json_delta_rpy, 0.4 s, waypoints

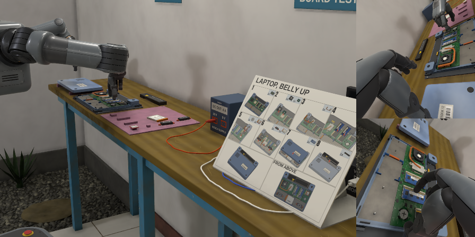R 512 -60 48, -4 -2 -100, 48 88 -3, 39, tips 17 10 115, 27 86 118, 6 44 73, -13 40 65. L 590 319 124, 11 -24 -97, -38 89 -26, 96, tips 17 13 122, 29 -106 123, 6 -107 125, -18 -107 121. Base. Camera -518 -1682 490, 63 73 -27, 76 -65 0

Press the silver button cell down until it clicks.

{"right": {"position": {"x": 9.1, "y": 33.3, "z": -1.1}, "rotation": {"roll": 9.2, "pitch": -5.4, "yaw": 3.2}, "grip": 0.49, "thumb": {"thumb_x": 0.2, "thumb_y": -7.2, "thumb_z": 7.8}, "index": {"index_x": 0.1, "index_y": 3.6, "index_z": 6.6}, "middle": {"middle_x": 0.0, "middle_y": 0.1, "middle_z": 1.6}, "ring": {"ring_x": -0.2, "ring_y": 0.1, "ring_z": 0.4}}, "left": {"position": {"x": 0.1, "y": 0.0, "z": 0.0}}}
